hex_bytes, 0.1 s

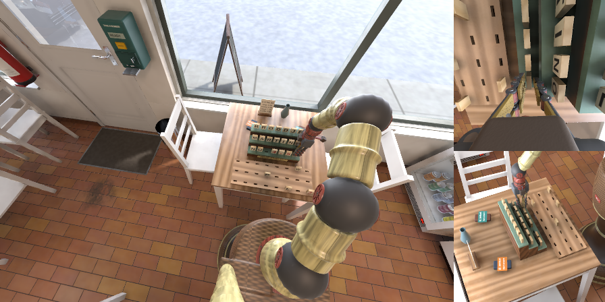R 444 918 529, -1 100 -1, 17 1 99, 19. Base. Camera 1757, 0 86 50, 100 0 0

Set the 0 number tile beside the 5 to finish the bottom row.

7FF8007A5800800800DAE800800800
